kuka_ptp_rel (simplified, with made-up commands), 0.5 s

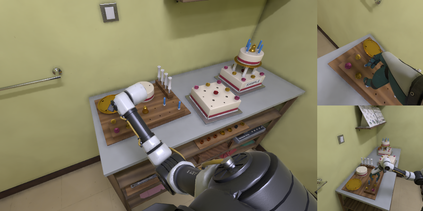R joints 25 8 93 7 -81 1, 562 -278 140, 0 0 -100, 100 -2 0, 38, tips 15 20 124, 24 73 125, 6 74 125, -10 41 66, -21 39 59. Torso joints 451. Base. Head -41 44. Camera 54 -56 717, 54 -47 -69, -66 -76 0

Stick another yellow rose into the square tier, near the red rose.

PTP_REL {A1 -1.13, A2 -0.34, A3 -1.93, A4 -0.33, A5 3.05, A6 -0.25}
GRIP(38.6)
SET_base({forward 0.0, left 0.3, turn_left -0.01})
